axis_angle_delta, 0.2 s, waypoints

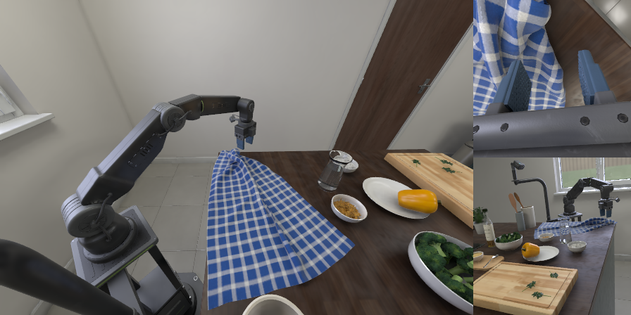R 593 -15 91, 0 0 -100, 100 4 0, 56. Camera 83 -440 492, 59 55 -59, 69 -73 0

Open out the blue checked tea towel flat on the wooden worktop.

position: 0.7 -1.9 -0.1; rotation: 0.00 -0.01 1.00 11.2
